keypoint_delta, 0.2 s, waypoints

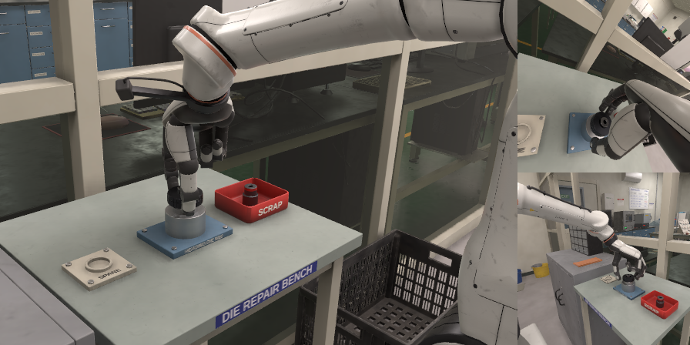R -107 370 830, 1 100 0, -27 0 96, 67, tips 21 22 176, 34 111 178, 9 110 178, -14 58 93, -31 55 85. Camera 453, 2 37 93, 100 -4 0

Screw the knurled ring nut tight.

R502499500516501504479500499t500500500i500500500m500501500l500500500
